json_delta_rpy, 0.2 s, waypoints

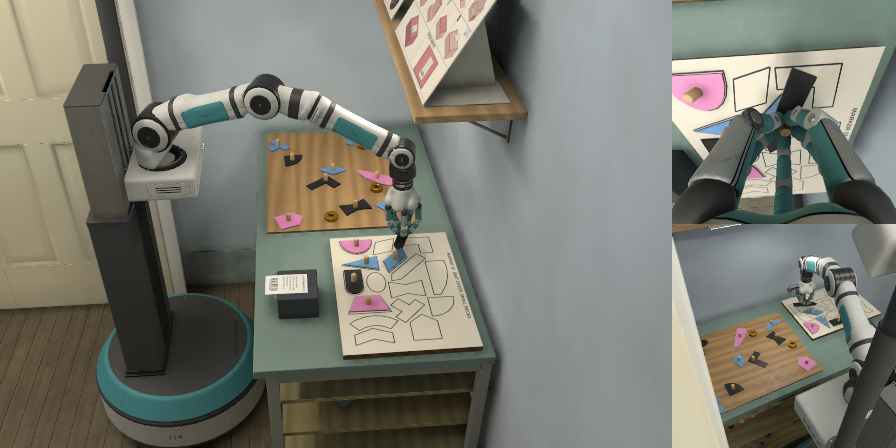R 760 -202 93, 3 -7 -100, 54 -84 8, 11, tips 0 -12 146, 13 -4 147, 9 12 146, -8 11 147, -11 -4 146. Base. Camera 446 -1825 1353, 6 80 -60, 100 -8 -1

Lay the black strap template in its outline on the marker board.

{"arm": {"position": {"x": 1.6, "y": -38.2, "z": 0.2}, "rotation": {"roll": -0.5, "pitch": -0.9, "yaw": -9.5}, "grip": 0.00, "thumb": {"thumb_x": 0.0, "thumb_y": 12.6, "thumb_z": -7.6}, "index": {"index_x": -18.2, "index_y": 6.0, "index_z": -11.2}, "middle": {"middle_x": -12.0, "middle_y": -15.7, "middle_z": -11.7}, "ring": {"ring_x": 12.9, "ring_y": -15.6, "ring_z": -12.5}, "little": {"little_x": 16.9, "little_y": 5.1, "little_z": -11.0}}, "base": {"forward": -0.2, "left": 0.2, "turn_left": 0.0}}
